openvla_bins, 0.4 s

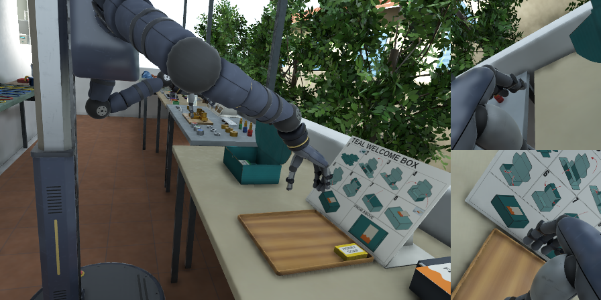R 223 100 854, -11 95 29, 94 1 35, 75, tips 15 2 124, 21 92 126, 4 91 125, -13 92 122, -27 93 108. L -104 -186 1407, 35 89 29, -86 43 -29, 96, tips 15 12 123, 21 -101 126, 4 -106 125, -13 -107 121, -28 -104 102. Base. Camera 1234, 11 -95 -28

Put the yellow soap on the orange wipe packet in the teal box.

157 164 48 128 125 127 199 128 128 128 128 128 128 128 128 128 128 128 128 128 128 128 128 128 128 128 128 128 255 128 128 128 128 128 128 128 128 128 128 128 128 128 128 128 128 128 128
